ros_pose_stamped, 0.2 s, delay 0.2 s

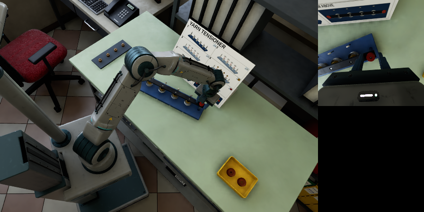R 626 35 91, 0 0 -100, 36 -93 0, 42. Base. Camera 145 -299 1040, 25 38 -89, 90 -42 7
pose: {position: {x: 0.6259, y: 0.0355, z: 0.0907}, orientation: {x: -0.983, y: -0.185, z: 0.000, w: 0.001}}
gripper: {position: 0.0424}
base: {forward: 0.0000, left: 0.0000, turn_left: 0.000}

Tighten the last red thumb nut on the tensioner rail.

pose: {position: {x: 0.6259, y: 0.0356, z: 0.1025}, orientation: {x: -0.982, y: -0.189, z: 0.000, w: 0.001}}
base: {forward: 0.0000, left: 0.0000, turn_left: 0.001}
